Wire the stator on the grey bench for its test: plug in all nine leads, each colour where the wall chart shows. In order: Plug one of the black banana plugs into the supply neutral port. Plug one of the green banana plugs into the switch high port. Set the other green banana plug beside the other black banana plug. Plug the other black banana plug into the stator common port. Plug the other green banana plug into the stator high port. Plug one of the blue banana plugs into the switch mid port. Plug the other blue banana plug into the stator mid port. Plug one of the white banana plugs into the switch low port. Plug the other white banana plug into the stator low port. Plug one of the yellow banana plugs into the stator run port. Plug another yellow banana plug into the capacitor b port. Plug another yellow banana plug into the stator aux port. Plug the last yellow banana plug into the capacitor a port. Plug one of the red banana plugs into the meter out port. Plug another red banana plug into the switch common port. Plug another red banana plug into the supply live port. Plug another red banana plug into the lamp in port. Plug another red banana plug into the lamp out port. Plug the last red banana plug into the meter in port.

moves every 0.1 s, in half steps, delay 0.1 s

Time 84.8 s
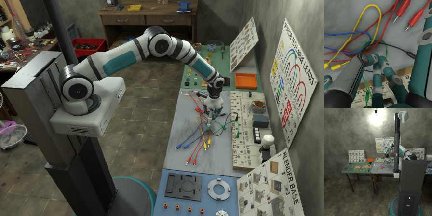C541 R551738500500600500600500494000t500493647i613463629m506505651r493506651l387463629e482604471

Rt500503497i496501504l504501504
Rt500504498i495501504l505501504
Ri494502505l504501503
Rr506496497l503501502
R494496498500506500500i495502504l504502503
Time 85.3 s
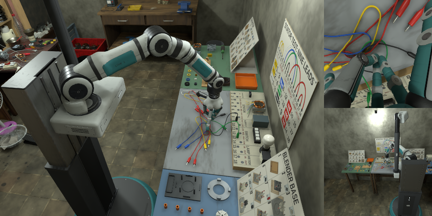C541 R550738500500600500600500494000t500492647i608465634m506503650r494504650l392465634e482604471

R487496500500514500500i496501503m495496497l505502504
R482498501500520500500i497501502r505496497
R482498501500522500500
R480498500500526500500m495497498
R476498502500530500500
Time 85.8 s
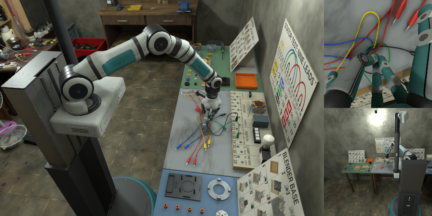C541 R548738501500600500598500480000t500492647i602467638m506502650r493503650l398467638e481603472

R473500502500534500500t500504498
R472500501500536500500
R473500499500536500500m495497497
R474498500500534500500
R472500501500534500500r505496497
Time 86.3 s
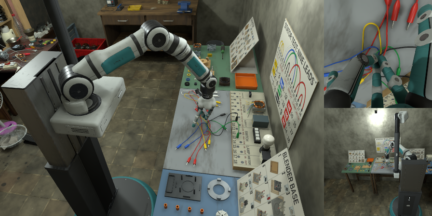C541 R541739501500600500587500450000t500492647i602467638m506503650r493503650l398467638e480599473

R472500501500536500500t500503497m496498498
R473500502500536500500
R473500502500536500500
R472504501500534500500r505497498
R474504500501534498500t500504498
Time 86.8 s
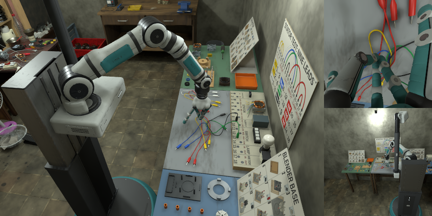C541 R534739502500600500565500424000t500491646i602467638m506501649r493502650l398467638e478596474

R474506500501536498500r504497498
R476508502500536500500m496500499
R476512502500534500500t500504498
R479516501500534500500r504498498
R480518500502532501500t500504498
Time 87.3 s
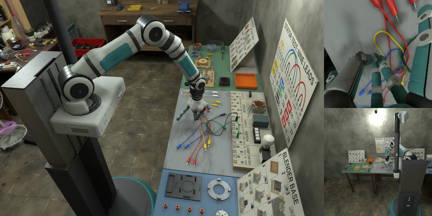C541 R528742503500600500536500407000t500490647i602467638m506501649r493501650l398467638e476595476

R482520501500526500500
R483522502500518500500t500503498m496500499
R483524502m497500499
R487520500t500502498m498501499r501499499
Rt500496499i505499497m503507501r496505501l496498497
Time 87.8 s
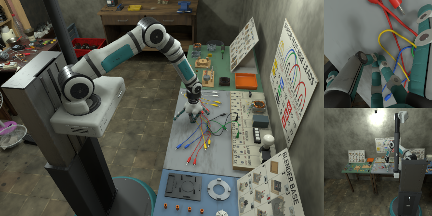C541 R523749503500600500516500401000t500490647i602467638m506501649r494501649l398467638e477598478

Rt500488500i509497493m509515500r490513500l491497493
Rt500486500i510497492m511519498r488517498l490497491
Rt500489500i505498495m511520497r488518497
Rt500496500i504499496m509517498r490517498
Rm505512498r495513498l498499498
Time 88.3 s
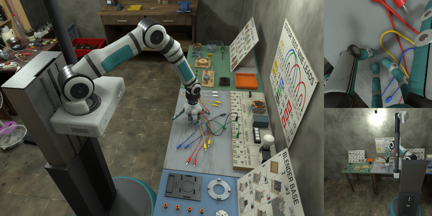C541 R523750504500600500516500401025t500477646i610464632m513514646r486512646l390464632e477599478

Rt500501501i502499498m500503500r501505500l498499498
Rm498497501r503499501
Rm497495502r504496502l496499496
Rt500501500m497496501r503496501
Rt500502500
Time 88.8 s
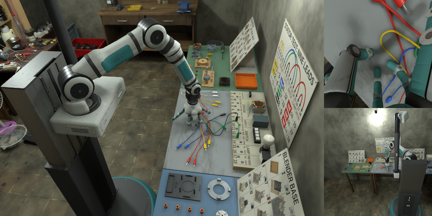C541 R523750504500600500516500401035t500477647i613463629m516521646r484521646l391465633e477599478

Rm499500500r501500500
Rt500504498i498501502m498498498r502498498l497499497
Rt500507496i494502505m496495497r505495497l501500500
Rt500499500i500501500m499499500r501499500l498499498
Ri502500499
Rl497499497
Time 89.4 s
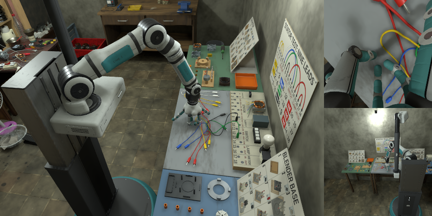C541 R523750503500600500516500401022t500483644i609464632m512516645r488516645l393465635e477599478

Rl496499497
Rt500498501
Rt500498501
R498488499t500499501l496499496
R498468499
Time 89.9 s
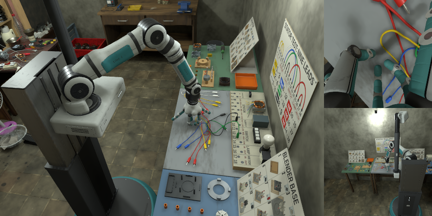C541 R523750503500600500516500401028t500478646i613464629m513518646r487518646l391465633e477599478

R498454499500496500500l496499496
R498454499498484499500l498499498
R504458498500470497500
R511462499500456500500
R524466498500446500500l496499496
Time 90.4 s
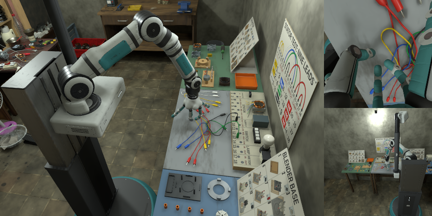C541 R523739503501600500532499405028t500478647i613464629m513518646r487518646l392465633e474591477

R537474498497440498500
R542484498494436498500
R547492498496434499500
R548494497496434499500
R548496494496436499500
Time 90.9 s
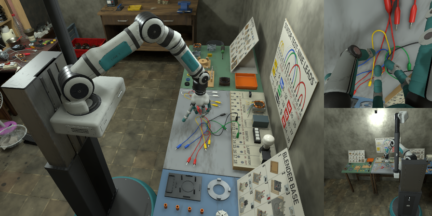C541 R535734503502600497580497440028t500478647i613464629m513518646r487518646l391465633e475592475

R548496497496436499500
R547496498496436499500
R547496498496436499500
R546498496496436499500
R544502496496440499500
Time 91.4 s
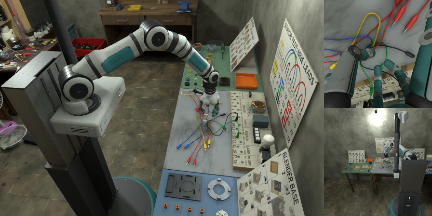C541 R549734503505600495600495498028t500478647i613464629m513518646r487518646l391465633e479599474

R536506495494450501500
R529512495496462499500
R528518496498478499500
R524518496500490500500
R511508496500496500500
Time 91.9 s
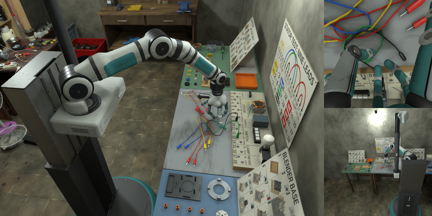C541 R559738502506600494594496533028t500478647i613464629m513518646r487518646l391465633e482609473

hold
hold
hold
R497516498
R497534498
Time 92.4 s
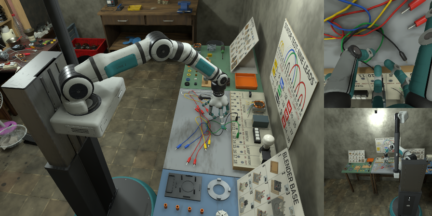C541 R560739501506600494594496534028t500478647i613464629m513518646r487518646l391465633e483611473

R498542496
R502540494
R514530485
R524516476
R523506470
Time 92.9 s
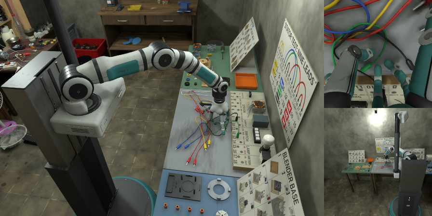C541 R562749499506600494594496534028t500478647i613464629m513518646r487518646l391465633e484621473

R516500469
R512500471
R510500475t500499500
R507502478r499501501
R509502479
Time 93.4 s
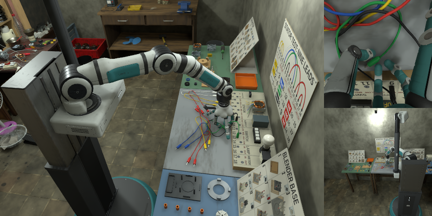C541 R566750493506600494594496535024t500478647i613464629m513518646r491514644l391465633e486624469

R506502482r494505503
R504502488t500501500m500499500r494504504l496498496
R503502492500502500500t500504500m498497500r496501504
Rr496501504
Rt500504500m497497500r496500503
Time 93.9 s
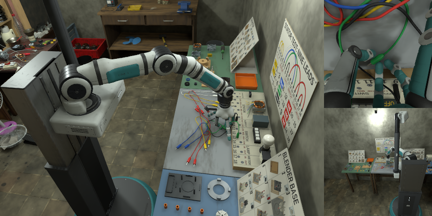C541 R567750490507600493594495534018t500481646i613464629m512517646r496510643l390464632e487625467

Rt500504500m497496500r497499503
Rt500504500r498499503
Rt500499500m497496500r495503502
Rm497496500
Rm496495500r495503501
